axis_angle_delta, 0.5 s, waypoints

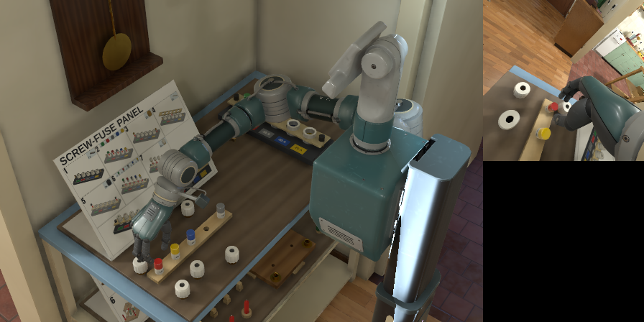R 438 261 92, -1 0 -100, 8 100 0, 34, tips 15 22 124, 24 71 125, 7 72 125, -10 40 66, -21 39 60. Base. Camera -354 931 1309, 46 -58 -67, -79 -62 0

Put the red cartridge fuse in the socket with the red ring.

position: -0.4 0.2 -2.9; gripper: 3.4; thumb: 0.0 0.0 0.0; ring: 0.0 0.0 0.0; little: 0.0 0.0 0.0
